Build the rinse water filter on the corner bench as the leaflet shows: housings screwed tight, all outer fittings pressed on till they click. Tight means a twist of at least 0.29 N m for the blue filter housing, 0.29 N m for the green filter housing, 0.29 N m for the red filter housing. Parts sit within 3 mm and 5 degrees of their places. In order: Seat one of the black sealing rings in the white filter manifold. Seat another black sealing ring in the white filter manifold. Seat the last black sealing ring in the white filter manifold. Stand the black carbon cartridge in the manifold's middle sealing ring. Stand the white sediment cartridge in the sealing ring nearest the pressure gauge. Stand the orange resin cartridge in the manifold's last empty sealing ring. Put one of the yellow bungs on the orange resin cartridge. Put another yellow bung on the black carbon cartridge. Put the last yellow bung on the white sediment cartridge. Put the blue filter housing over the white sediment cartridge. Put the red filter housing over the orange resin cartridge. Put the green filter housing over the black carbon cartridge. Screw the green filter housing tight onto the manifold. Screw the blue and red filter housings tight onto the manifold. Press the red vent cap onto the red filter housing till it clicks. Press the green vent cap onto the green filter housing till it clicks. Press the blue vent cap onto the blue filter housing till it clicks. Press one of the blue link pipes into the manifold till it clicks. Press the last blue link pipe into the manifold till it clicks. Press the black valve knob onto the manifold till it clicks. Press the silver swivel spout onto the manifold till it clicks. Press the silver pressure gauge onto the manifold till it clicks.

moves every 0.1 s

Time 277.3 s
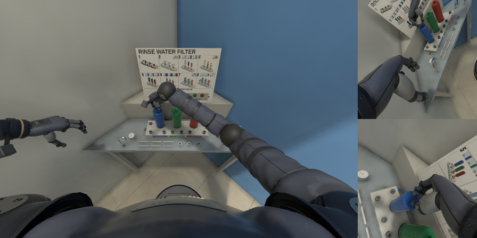C555 R473636359500600500436500577010t514534624i524559625m506558625r490542557l478542551e556605300 L394618304500600501438500421068t515495624i524411626m506412625r490460566l478461560e373525221 E500555

R500502500t505537481i496481492m499483491r500501500
R500502500i496480492m499482491l501500500
R501505500i497480491r500501499l500500499
R501508501i497478490m504490495
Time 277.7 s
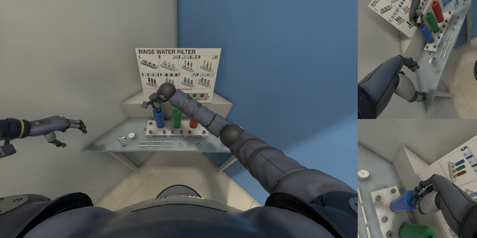C555 R473637359500600501436499577000t514538623i523562626m504544619r490543557l478542551e556606300 L394617304500600501438500421068t515495624i524411626m506412625r490460566l478461560e372525222 E500555

R500511502i496475489m503499500
R499513503499500500500i499471487m502504503
R498512502t503533483m501507505
Rt504533482i498477490m500498499
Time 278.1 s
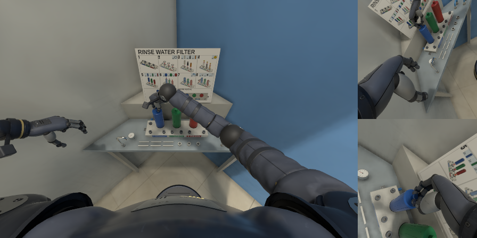C555 R473637360499600501436499577000t516538623i523562626m505544618r490543556l478542551e555606300 L394617304500600501438500421068t515495624i524411626m506412625r490460566l478461560e372525222 E500555

R497512501
hold
hold
hold
R497507500
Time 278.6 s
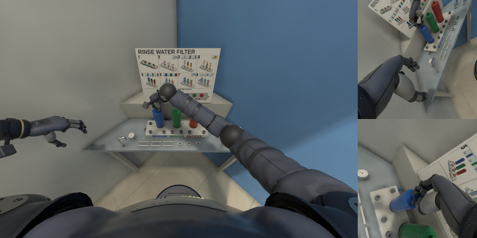C555 R473637360499600501436499577000t516537623i523562626m505542617r490543556l478542551e555606300 L394617304500600501438500421068t515495624i524411626m506412625r490460566l478461560e372525222 E500555

R497504500
R497501501
R497498500
R497498500
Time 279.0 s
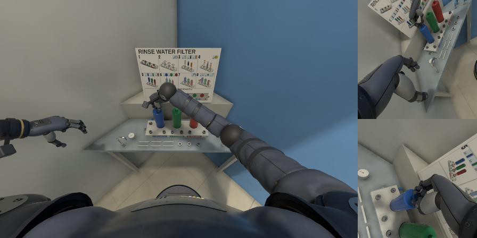C555 R474637359500600500436500577000t516538623i523562626m506542617r490543556l478542551e556606299 L394617304500600501438500421068t515495624i524411626m506412625r490460566l478461560e372525221 E500555

R497498501
hold
hold
R497499501
R497500501t503525489i498482494m499500500 L500501501
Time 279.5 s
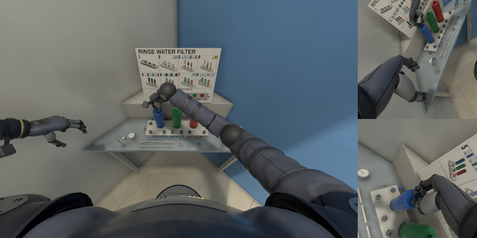C555 R474637359500600500436500577000t516538623i523562626m506542617r490543556l478542551e556606299 L394617304500600501438500421068t515495624i524411626m506412625r490460566l478461560e372525221 E500555

Rt501509497i499494498m499500500
Rt500499500i500501500m500501500
Rt500498500i499502500m501502500
Rt500498500i499503500m501504501
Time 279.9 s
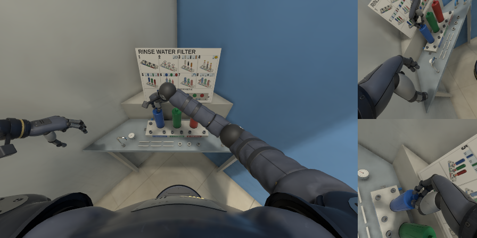C555 R474637359500600500436500577004t516534623i524564626m505542617r490543556l478542551e556606299 L394617304500600501438500421068t515495624i524411626m506412625r490460566l478461560e372525221 E500555

R499501500t500498499i499505500m501505501 L499500500
Rt500491500i500507499m503522506r500498503l501498502
R498500499t499490501i500503499m503527508r500499503l501498503
Rt499493501m502532509r500498507l501498506
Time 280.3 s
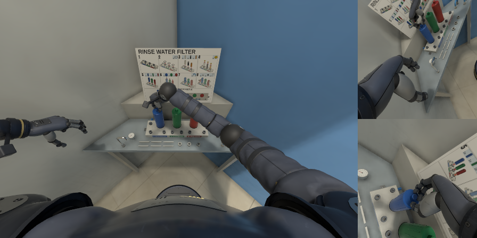C555 R474637359500600500436500577021t516527623i523570625m507555619r490542559l478540553e556606299 L394617304500600501438500421068t515495624i524411626m506412625r490460566l478461560e372525221 E500555

Rt499498501i500499500m500527507r500499505
Rm498505502r500500504
Rm499493500r500500502l500500502
Rr500500502l500500502
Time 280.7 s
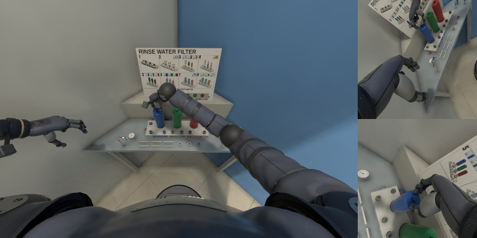C555 R474637359500600500436500577033t515525624i523569625m507577626r490541564l479539557e556606299 L394618304500600501438500421068t515495624i524411626m506412625r490460566l478461560e373525221 E500555

Rm500494500
Rr500499501
hold
hold
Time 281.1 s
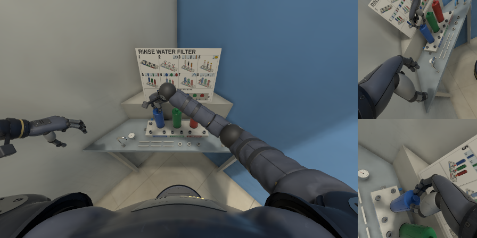C555 R473637359500600500436500577029t515525624i523569625m506568626r490540566l478539559e556606299 L394617304500600501438500421068t515495624i524411626m506412625r490460566l478461560e373525221 E500555

hold
hold
R500500500
hold
R499499500
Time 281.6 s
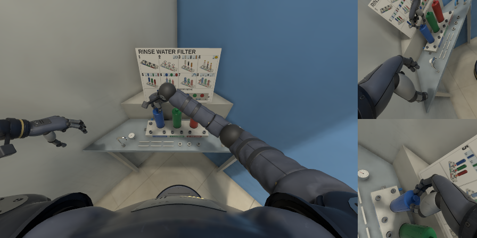C555 R473637359500600500436500577029t515525624i523569625m506568626r490540566l478539559e556606299 L394617304500600501438500421068t515495624i524411626m506412625r490460566l478461560e372525221 E500555

hold
R500494499t500501500i500499500
R500484499e502492506
R509477499500501500500
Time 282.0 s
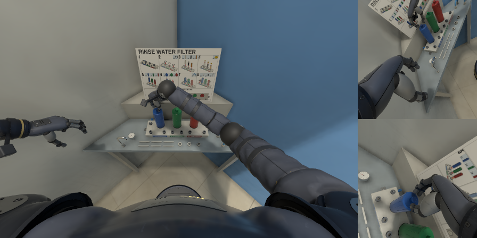C555 R473632359500600500436500577028t515525624i523568625m506568626r490540566l478539559e556605300 L394618304500600501438500421068t515495624i524411626m506412625r490460566l478461560e373525221 E500555

R525474496501504499500
R540479492502507499500
R550487491503509499500
R555494490503511499500
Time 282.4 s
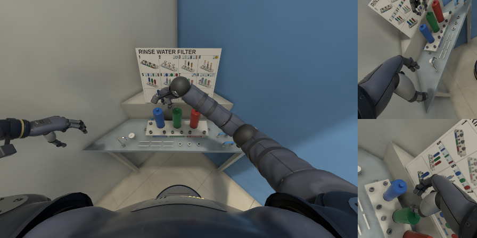C555 R489625356501600503444498583027t515526624i523568625m506568626r490540566l478539559e569606299 L394618304500600501438500421068t515495624i524411626m506412625r490460566l478461560e373525221 E500555

R555496489503511498500
R555499490503510498500
R555503490503510498500
R554508490502510498500
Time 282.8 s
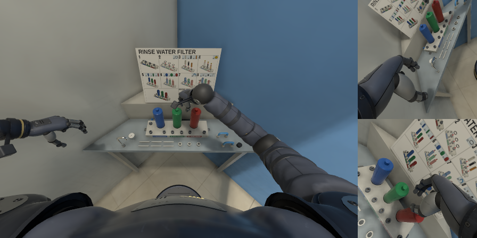C555 R516625351504600509459494591027t515526624i523568625m506568626r490540566l478539559e587609291 L394618304500600501438500421068t515495624i524411626m506412625r490460566l478461560e373525221 E500555

R554512490502510499500e541503473
R553516490503510499500e541501469
R551520490503510498500
R549525491503510498500
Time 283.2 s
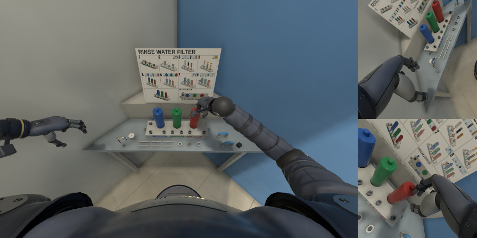C555 R539632347507599512473490596027t515526624i523568625m506568626r490540566l478539559e604611277 L394618304500600501438500421068t515495624i524411626m506412625r490460566l478461560e372525221 E500555

R547528492503509499500
R546530492502509499500
R545531492502509499500
R545532491503508499500
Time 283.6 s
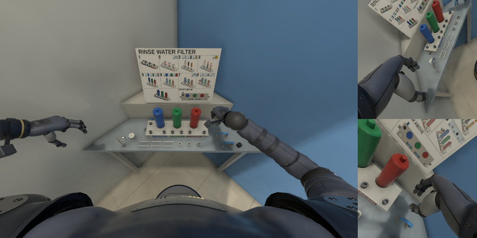C555 R559646344510598515487487598027t515526624i523568625m506568626r490540566l478539559e617609261 L394618304500600501438500421068t515495624i524411626m506412625r490460566l478461560e372525221 E500555

R545532492503508498500e520491469
R541534492502508498500e515492474
R536535493502507499500e509497478
R525533495502505500500e502502484
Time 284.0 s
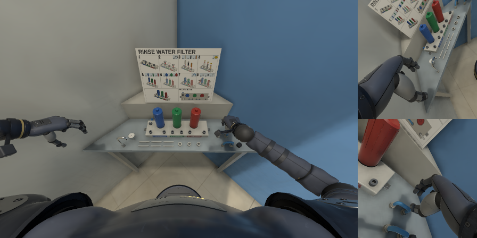C555 R576661341513598517497483599027t515526624i523568625m506568626r490540566l478539559e624606249 L394618304500600501438500421068t515495624i524411626m506412625r490460566l478461560e372525221 E500555

R511528498
R502518500
R500508500
hold
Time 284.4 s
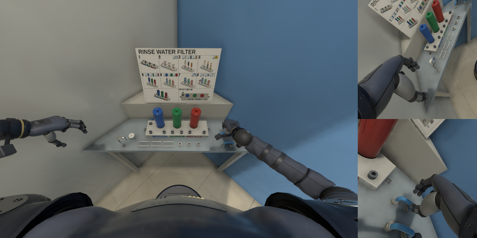C555 R578667340514598517498483598027t515526624i523568625m506568626r490540566l478539559e623608246 L394618304500600501438500421068t515495624i524411626m506412625r490460566l478461560e373525221 E500555

hold
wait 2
R499508499500499499500
R498516499500498499500
R499517499
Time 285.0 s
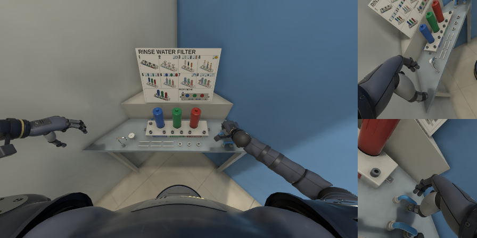C555 R577671340514597518496483598027t515526624i523568625m506568626r490540566l478539559e621610246 L394618304500600501438500421068t515495624i524411626m506412625r490460566l478461560e373525221 E500555

R500514500
R500508500
hold
hold
Rt500504500i500496500m500495500
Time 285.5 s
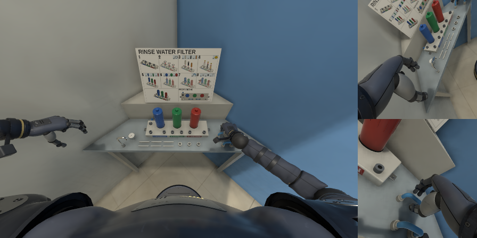C555 R577675340514597518496483598027t515526624i523568625m506568626r490540566l478539559e620611245 L394618304500600501438500421068t515495624i524411626m506412625r490460566l478461560e372525221 E500555

Rt500505500m500494500
Rt500505500i500495500m500494500
Rt500504500i500495500m500494500
Rt500504500i500495500m500494500
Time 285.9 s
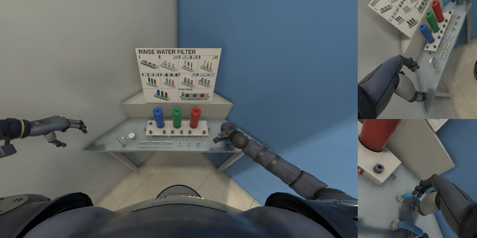C555 R577674340514597518496483598016t515531624i523562625m506561626r490540566l478539559e620611245 L394618304500600501438500421068t515495624i524411626m506412625r490460566l478461560e372525221 E500555

Rt500504500i500495500m500494500
Rt500504500i500495500m500494500
Rt500500499i500495500m500499499
Rt500503499i500499499m500497498
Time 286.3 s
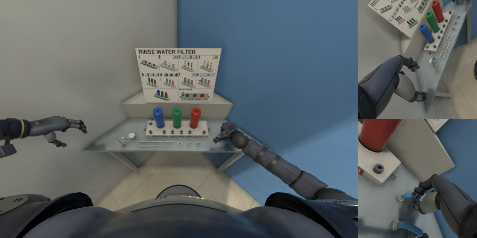C555 R577674340514597518496483598009t515533625i524557626m507556626r490540566l478539559e620611246 L394618304500600501438500421068t515495624i524411626m506412625r490460566l478461560e373525221 E500555

Rt501509498i500498499m499496498
Rt501515496i499496498m499493497r500500497l501500497
Rt501516495i499494498m499492497
R500499500i499493497r500500497
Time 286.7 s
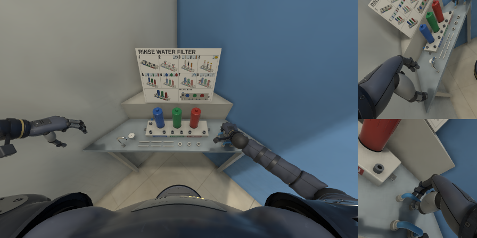C555 R577674340514597518496483598007t515535624i524557625m506556626r490540563l479539557e620611245 L394618304500600501438500421068t515495624i524411626m506412625r490460566l478461560e372525221 E500555

R500494500m500491496r500500497l501500498
R500488500l501501498
R500486500r500500497l500500498
R500487500r500500497l500500498
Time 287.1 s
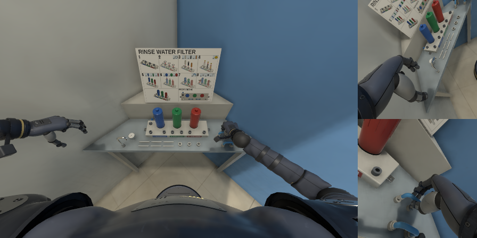C555 R577670340514597518496483598007t515534624i524557625m507556626r490540560l479540555e621610246 L394618304500600501438500421068t515495624i524411626m506412625r490460566l478461560e372525221 E500555

R500493500
Ri498494498r500501498l500501498
hold
hold
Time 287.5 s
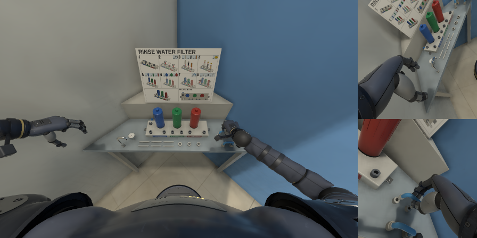C555 R577669340514597518496483598007t515535624i523557625m507556626r491540558l479540552e622609246 L394618304500600501438500421068t515495624i524411626m506412625r490460566l478461560e373525221 E500555

Rr499501499l500501499
R500498499
R500490500
R498480499r500501499l500501499
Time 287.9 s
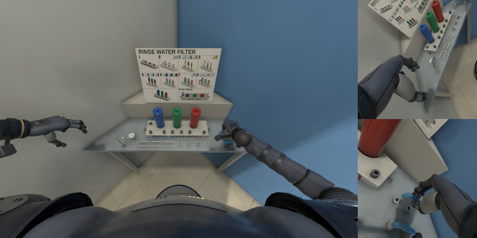C555 R577668340514597518496483598007t515535624i523557625m507556626r490541557l478541551e623608246 L394618304500600501438500421068t515495624i524411626m506412625r490460566l478461560e372525221 E500555

R486474494e504495505
R472473489499500500500
R461476485
R454481482
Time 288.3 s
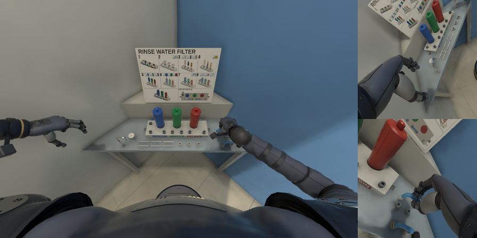C555 R566656336514598517496483599007t515535624i523557625m507556626r490542556l478542551e621610248 L394617304500600501438500421068t515495624i524411626m506412625r490460566l478461560e372525221 E500555

R452483482
R452484483499500500500
R451486486e463523517
R449488490e458522520
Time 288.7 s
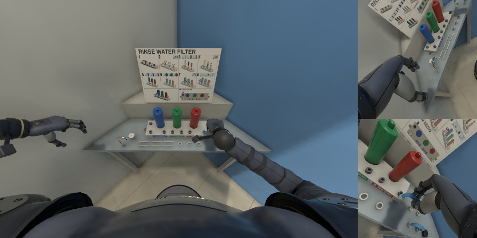C555 R545649328514598516496484599007t515535624i523557625m507556626r490542556l478542551e607620253 L394617304500600501438500421068t515495624i524411626m506412625r490460566l478461560e373525221 E500555

R448491496499501499500e452521522
R447495502e448517523
R447498508e449512523
R448501513499500500500e450507522
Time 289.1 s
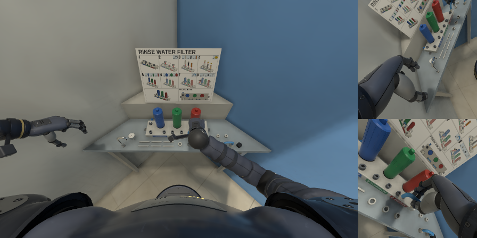C555 R525646328515598515497485599007t515535624i523557625m507556626r490542556l478542551e585628263 L394618304500600501438500421068t515495624i524411626m506412625r490460566l478461560e373525221 E500555

R450504518e452503522
R451507521e454499520
R452508522e455496519
R454509522e457493517
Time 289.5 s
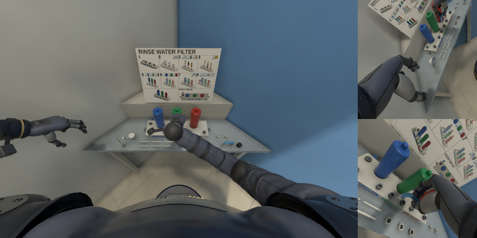C555 R500649337516598514497486599007t515535624i523557625m507556626r490542556l478542551e564628272 L394618304500600501438500421068t515495624i524411626m506412625r490460566l478461560e373525221 E500555

R462517519500500500500e467492513
R471525514e481490515
R485526507500500501500e496491514
R497522502e506494510
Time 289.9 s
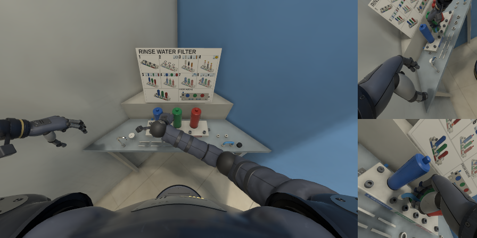C555 R487658343516598514497486599007t515535624i523557625m507556626r490542556l478542551e554624279 L394618304500600501438500421068t515495624i524411626m506412625r490460566l478461560e373525221 E500555

R503514500e507497504
hold
L500500499
hold
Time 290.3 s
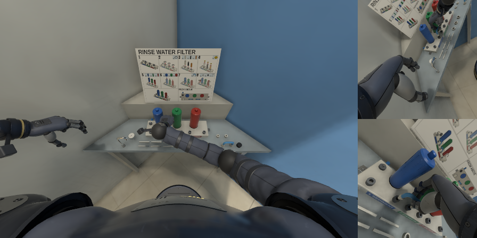C555 R487662343515598514497486599007t515535624i523557625m507556626r490542556l478542551e555623280 L394618304500600501438500421068t515495624i524411626m506412625r490460566l478461560e372525221 E500555

hold
R500501500500498500500
R499503500501497499500
R499505500
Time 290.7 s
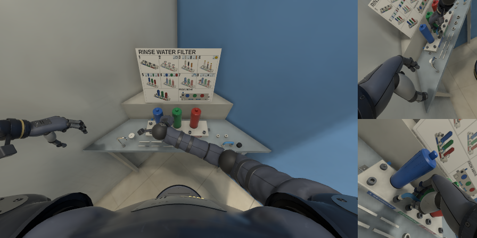C555 R487662343515598514495486599007t515535624i523557625m507556626r490542556l478542551e556623280 L394618304500600501438500421068t515495624i524411626m506412625r490460566l478461560e373525221 E500555

R500506500
R500507500
R500506500
R500503499
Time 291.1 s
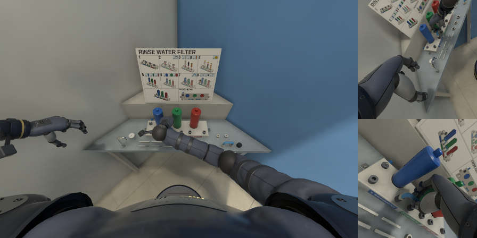C555 R487665344516598515494486599007t515535624i523557625m507556626r490542556l478542551e556623280 L394618304500600501438500421068t515495624i524411626m506412625r490460566l478461560e373525221 E500555

hold
hold
R500500500
hold
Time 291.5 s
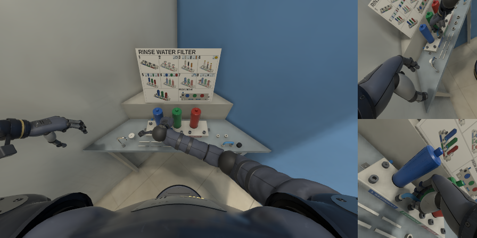C555 R487665343516598515494485599007t515535624i523557625m507556626r490542556l478542551e555624279 L394618304500600501438500421068t515495624i524411626m506412625r490460566l478461560e373525221 E500555

R500502500i500495498r500501500
R500503500t501510497i500496499m499494497
Rt500503499i500499500m500498499
R500501500t500499500i499501500m500501500r500499500
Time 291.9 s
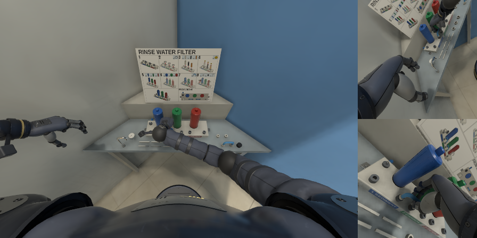C555 R487666343516598515494485599009t515534624i524558625m507557626r490543556l478542551e555624279 L394618304500600501438500421068t515495624i524411626m506412625r490460566l478461560e373525221 E500555

Rt500498500i499502500m500502500
Rt500497500i500503500m500503500
Rt500496500i500504500m500504500
Rt500495500i500505500m500508500r500500503l500498504
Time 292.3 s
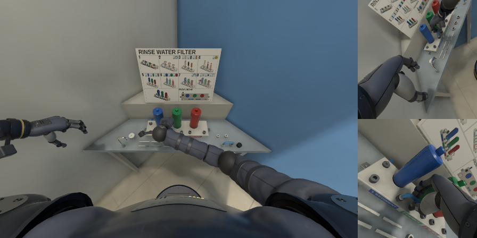C555 R487666343516598515494486599016t515530625i523561625m507561626r490542556l478542551e555624279 L394618304500600501438500421068t515495624i524411626m506412625r490460566l478461560e373525221 E500555

Rt500498500i500504500m499506500r500499503l500499503
Rt500499500r500499507l501498505
hold
R501499500i500501500m500500499l500500502
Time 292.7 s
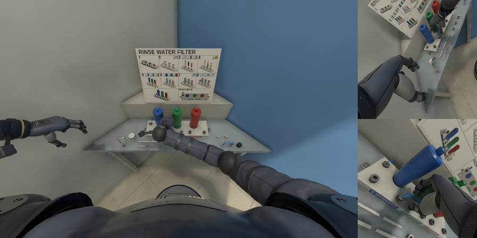C555 R487666343516598515494486599022t515528625i523565625m506566626r490540563l479539556e555624279 L394618304500600501438500421068t515495624i524411626m506412625r490460566l478461560e373525221 E500555

R501495499500501501500r500500502l500500502
R500492499501502502500r500500502
R500490499502502502500r500500502l500500502
R500490499502502501500l500500502
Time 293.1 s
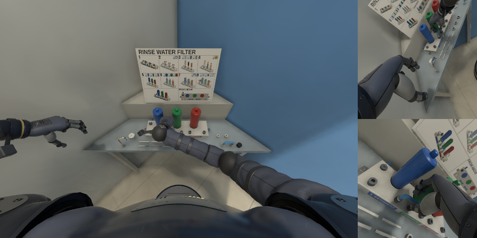C555 R487663343514598517497484599023t515528625i523565625m506566625r490540565l478540558e556624279 L394618304500600501438500421068t515495624i524411626m506412625r490460566l478461560e373525221 E500555

R500494499
hold
hold
Rt500505500i500496500m500496500
Rt500506500i500495500
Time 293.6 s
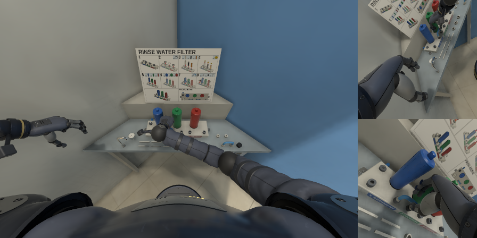C555 R487662343514598517498483599022t515528625i523565625m506565625r490540566l478540559e555624279 L394618304500600501438500421068t515495624i524411626m506412625r490460566l478461560e373525221 E500555

Rm500496500
Rt500505500i500495500m500496500
Rt500505500i500495500m500496500
Rt500505500i500495500m500495500
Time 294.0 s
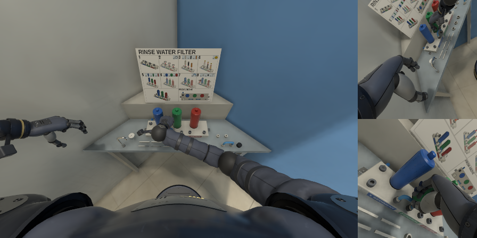C555 R487662343514598517498483599008t515536625i523558626m506559625r490540566l478540559e555624279 L394618304500600501438500421068t515495624i524411626m506412625r490460566l478461560e373525221 E500555

Rt500505500i500495500m500495500
Rt500505500i500495500m500495500
Rt500505500i500495500m500495500
R500502500t500503499i500498499m500499500
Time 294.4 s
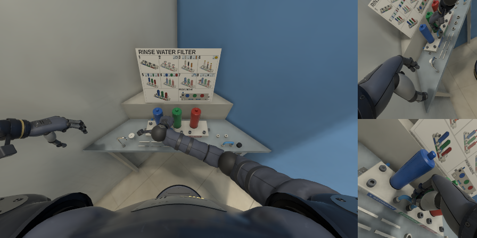C555 R487662343514598517498483599000t515541625i524553626m506553625r490540566l478540559e555624279 L394618304500600501438500421068t515495624i524411626m506412625r490460566l478461560e373525221 E500555

R500505500t500507498i499496499m500498499r500500499l501500499
R500508500t501512496i499494498m500496498r500500497l501500497
R500510500t500505498i499497499m500498499
R501512499t501507498i499496499m500497499r500500497
